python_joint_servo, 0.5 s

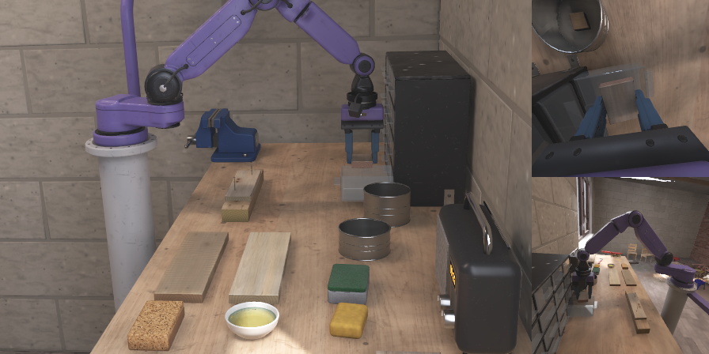R joints 21 -32 46 87 0 47 -78, 559 42 104, 0 -1 -100, -100 0 0, 47. Camera 528 -1552 565, -12 95 -30, 99 11 -4
arm.servo_j([0.358, -0.564, 0.801, 1.520, -0.008, 0.819, -1.358])
arm.gripper.move(0.047)

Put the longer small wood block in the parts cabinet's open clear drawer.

arm.servo_j([0.358, -0.564, 0.857, 1.523, -0.001, 0.757, -1.362])
arm.gripper.move(0.045)
